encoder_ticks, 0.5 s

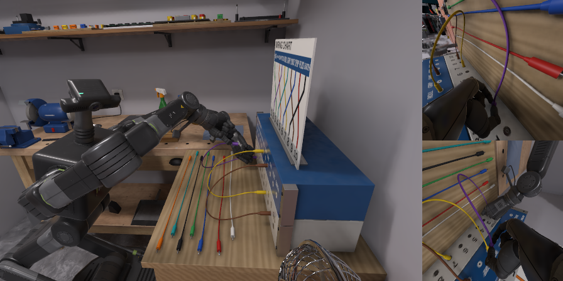R joints 135 15 -94 86 80 -63 -27, 620 26 176, 77 -32 -56, 16 94 -31, 1, tips 18 34 107, 20 56 109, 7 45 63, -11 43 55, -22 42 51. L joints 120 43 -102 86 93 -40 -71, 707 180 36, 81 17 -57, 2 95 30, 1, tips 20 -35 106, 18 -57 108, 7 -45 63, -10 -43 56, -22 -41 51. Torso joints 137. Base. Camera 612 -694 513, -9 91 -41, 100 8 -4
3584,2219,979,3031,2955,1327,1739,1,18,34,107,20,56,109,7,45,63,-11,43,55,-22,42,51,3409,2533,890,3027,3101,1592,1241,1,20,-35,106,18,-57,108,7,-45,63,-10,-43,56,-22,-41,51,137,0,0,2048

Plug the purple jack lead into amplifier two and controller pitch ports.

3583,2218,978,3028,2955,1327,1737,0,19,43,102,20,48,104,7,45,63,-11,43,55,-21,42,51,3403,2524,896,3003,3111,1592,1222,0,21,-56,93,23,-37,94,7,-45,63,-10,-43,56,-22,-41,51,137,0,0,2048
